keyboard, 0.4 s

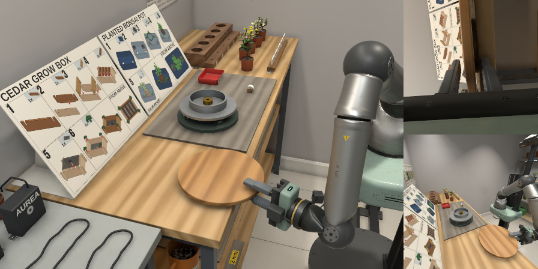R 106 623 729, -78 0 63, 0 100 0, 30. Base. Camera 636, -1 53 84, 100 2 0

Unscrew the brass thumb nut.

> d33 r4 s26 k1 z14
